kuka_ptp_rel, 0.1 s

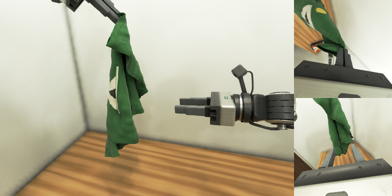R joints 129 38 -136 103 -130 -31 59, 491 -9 1152, 23 96 -14, 97 -24 0, 50. L joints 135 39 -90 60 -48 85 92, 503 175 1378, 42 -64 -64, 65 -28 71, 2. Torso joints 390. Base. Head 11 21. Camera 131 18 1303, 92 19 -35, 20 -98 0

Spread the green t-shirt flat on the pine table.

R: PTP_REL {A1 -3.00, A2 0.69, A3 2.06, A4 -0.22, A5 1.11, A6 -0.44, A7 -2.49}
L: PTP_REL {A1 -0.21, A2 -0.31, A3 0.34, A4 -0.78, A5 0.50, A6 0.78, A7 -0.95}
L: GRIP(1.8)
